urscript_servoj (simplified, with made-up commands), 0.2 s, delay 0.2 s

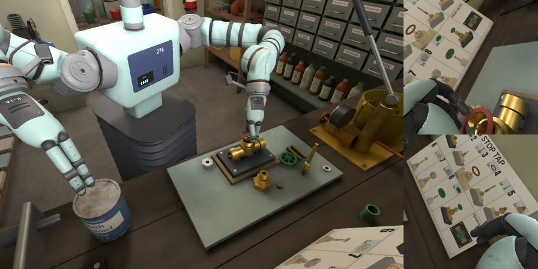R joints 40 137 -26 116 139 -58 32, 393 -406 295, 0 0 -100, 100 0 0, 81, tips 13 -10 103, 18 89 104, 3 90 105. L joints 85 46 -65 106 93 -70 49, 488 -5 127, -1 -4 -100, -62 78 -3, 22, tips 13 -15 91, 13 -63 92, 5 -36 59. Torso joints 259. Base. Camera 679 -439 533, -49 58 -66, 77 63 -2
right: servoj([0.6920, 2.3883, -0.4459, 2.0299, 2.4346, -1.0102, 0.5509])
right: rq_move(0)
right: set_thumb([0.013, -0.010, 0.103])
right: set_index([0.018, 0.089, 0.104])
right: set_middle([0.003, 0.090, 0.105])
left: servoj([1.4824, 0.8074, -1.1394, 1.8438, 1.6154, -1.2132, 0.8511])
left: rq_move(185)
left: set_thumb([0.013, -0.015, 0.091])
left: set_index([0.013, -0.063, 0.092])
left: set_middle([0.005, -0.036, 0.059])
set_torso([0.259])
set_base([0.000, 0.000, 0.0000])

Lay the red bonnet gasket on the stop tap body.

left: servoj([1.4505, 0.7982, -1.1501, 1.8448, 1.5715, -1.1928, 0.8486])
left: rq_move(190)
left: set_thumb([0.013, -0.016, 0.091])
left: set_index([0.013, -0.062, 0.091])
left: set_middle([0.005, -0.036, 0.060])
